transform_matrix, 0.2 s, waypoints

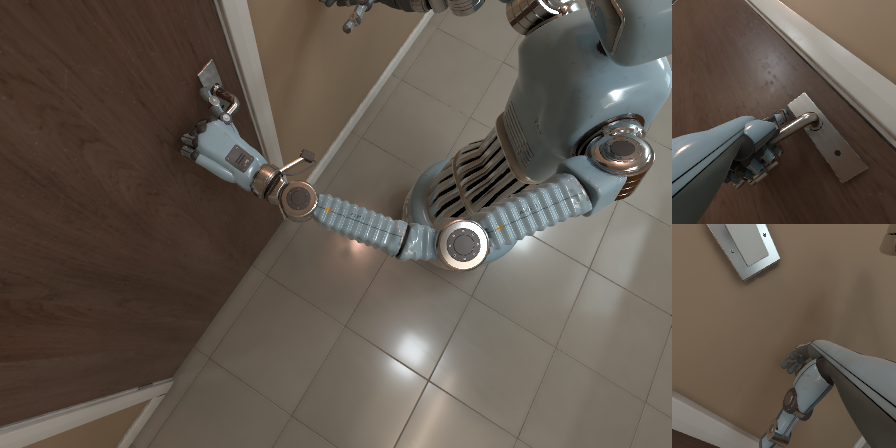R 531 -248 1040, 86 28 -43, 18 -95 -26, 108, tips 16 23 126, 25 155 127, 7 155 127, -11 156 122, -28 156 103. L 841 -60 990, 50 -55 -67, -51 44 -74, 0, tips 66 -134 67, 24 -69 57, 6 -66 54, -12 -68 61, -31 -69 54. Camera 689 353 1624, -10 -27 -96, -97 22 4
right matrix: 0.475 0.179 0.861 0.531 -0.147 -0.949 0.278 -0.248 0.867 -0.258 -0.425 1.040; gripper: 0.108; thumb: 0.016 0.023 0.126; index: 0.025 0.155 0.127; middle: 0.007 0.155 0.127; ring: -0.011 0.156 0.122; little: -0.028 0.156 0.103
left matrix: -0.701 -0.512 0.496 0.841 -0.710 0.444 -0.546 -0.060 0.059 -0.736 -0.675 0.990; gripper: 0.000; thumb: 0.066 -0.134 0.067; index: 0.024 -0.069 0.057; middle: 0.006 -0.066 0.054; ring: -0.012 -0.068 0.061; little: -0.031 -0.069 0.054

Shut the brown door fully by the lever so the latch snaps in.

right matrix: 0.464 0.181 0.867 0.530 -0.146 -0.950 0.277 -0.248 0.874 -0.255 -0.414 1.040
left matrix: -0.699 -0.512 0.499 0.836 -0.713 0.452 -0.536 -0.056 0.049 -0.731 -0.681 0.991; thumb: 0.066 -0.133 0.068; index: 0.025 -0.071 0.056; middle: 0.006 -0.068 0.053; ring: -0.012 -0.068 0.060
